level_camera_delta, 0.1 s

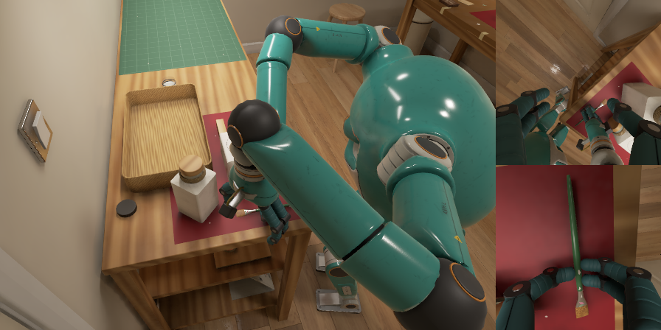R 50 743 512, 1 100 1, 16 1 -99, 7, tips 0 -13 130, 12 11 131, -12 12 130. L 10 525 340, 0 100 0, -80 0 59, 85, tips 0 52 145, 12 -50 146, -12 -51 147. Base. Camera 1542, 0 74 68, 100 0 0

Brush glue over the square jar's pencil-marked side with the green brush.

R500502501500500500494t500502499i500497500m500497500 L500500500500500500501t500500500i500500500m500500500
